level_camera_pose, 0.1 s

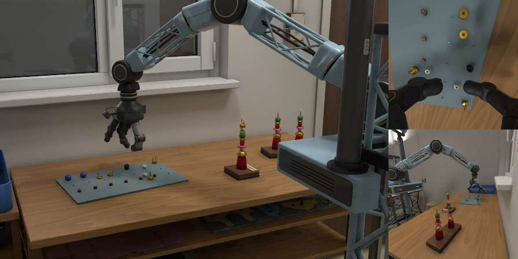R -228 528 1701, 1 100 -1, -59 1 81, 31, tips 0 -28 158, 30 124 157, 0 26 160, -30 125 157. Base. Camera 629, 0 26 97, 100 0 0
R443632675501600499441501581031t500500500i500500500m500500500r500500500 B500500500

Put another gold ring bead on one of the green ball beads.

R432635671500600499444500583031m500499500r500501499
